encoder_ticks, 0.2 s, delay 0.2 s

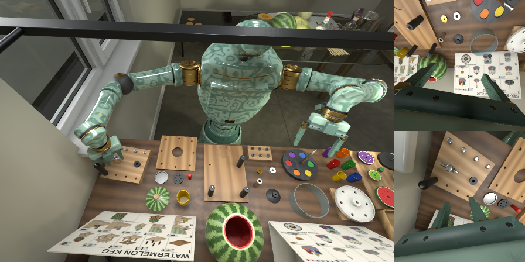R joints 114 71 -94 75 -129 122 107, 508 -532 187, 0 1 -100, -58 81 1, 44. L joints 123 66 -80 126 127 -104 74, 473 248 309, 48 -16 -86, 34 94 1, 110. Torso joints 249. Base. Camera 810 -176 877, -56 -2 -83, -5 100 1
3343,2852,980,2902,576,3432,3267,44,3449,2799,1136,3479,3489,866,2893,110,249,0,0,2048

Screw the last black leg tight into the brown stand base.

3324,2777,971,2594,569,3402,3158,44,3449,2800,1136,3479,3490,865,2893,110,249,0,0,2048
